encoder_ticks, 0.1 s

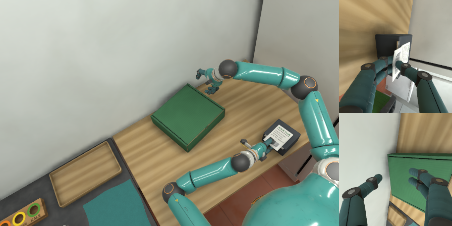R joints 125 59 -72 79 -99 75 39, 710 -145 213, 56 12 -82, -80 -16 -57, 57, tips 0 -38 146, 12 37 147, -12 37 147. L joints 92 26 -64 123 -137 52 32, 335 -232 79, 9 -87 -49, 4 -48 87, 0, tips 0 8 145, 12 -6 146, -12 -6 146. Torso joints 366. Base. Camera 53 297 1189, 52 -19 -83, -53 -83 -15
3466,2722,1234,2948,920,2900,2488,57,0,-38,146,12,37,147,-12,37,147,3098,2343,1322,3442,495,2643,2414,0,0,8,145,12,-6,146,-12,-6,146,366,0,0,2048

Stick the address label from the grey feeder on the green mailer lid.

3466,2722,1234,2948,920,2900,2488,57,0,-38,146,12,37,147,-12,36,147,3099,2344,1322,3443,495,2644,2414,0,0,-3,140,12,2,142,-12,0,143,366,0,0,2048
